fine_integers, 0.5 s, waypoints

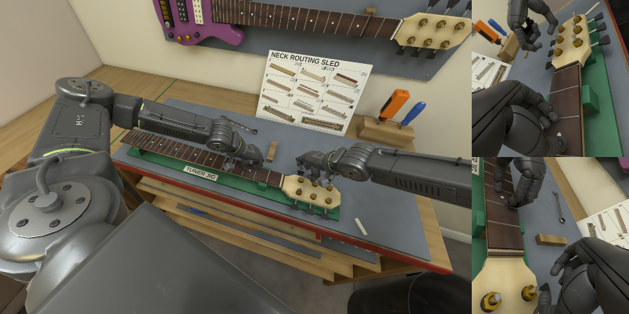R 516 38 100, 0 1 -100, 50 86 1, 13, tips 14 22 91, 14 57 92, 5 37 63, -8 34 56, -18 33 50. L 447 198 82, 0 0 -100, -73 68 0, 20, tips 13 -23 105, 18 -56 106, 3 -56 105, -11 -56 102, -23 -58 92. Base. Head 33 52. Camera 114 42 618, 51 34 -79, 55 -84 0
51576,3811,10035,-8188,-30330,-88,1285,1397,2157,9057,1435,5736,9150,531,3668,6273,-821,3380,5599,-1806,3280,4992,44748,19770,8206,-12556,28772,-43,2022,1323,-2320,10466,1765,-5615,10558,289,-5590,10480,-1064,-5611,10232,-2312,-5813,9156,0,0,0,5826,9092

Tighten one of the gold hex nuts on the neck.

51644,3833,8368,-8184,-30321,-76,1313,1396,2195,9053,1429,5806,9170,456,3673,6238,-826,3363,5637,-1724,3315,4992,44760,19872,7310,-12553,28774,-26,1894,1265,-2407,10487,1774,-5512,10554,285,-5603,10485,-1066,-5604,10235,-2303,-5799,9155,-2,-3,-3,5816,9087
